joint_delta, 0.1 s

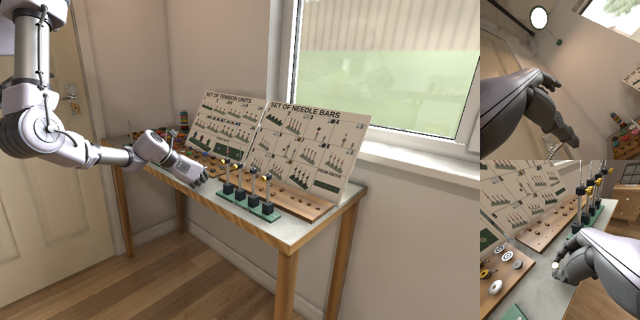R joints -32 18 99 -35 -45 142, 323 -450 27, 66 9 -75, -3 -99 -14, 2, tips 14 35 124, 22 60 125, 5 44 69, -11 40 61, -27 39 55. L joints -58 15 135 0 29 -1, 288 257 298, 92 -15 -37, -34 20 -92, 96, tips 15 12 123, 26 -105 124, 5 -106 125, -16 -106 122, -40 -102 103. Torso joints 621. Base. Camera -422 -943 434, 85 39 -35, 42 -91 1

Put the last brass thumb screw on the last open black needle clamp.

R499500491489513521498t501503499i500497499m500500500r500500500l500500500 L500499500499500501500t500500500i500500500m500500500 B500500500
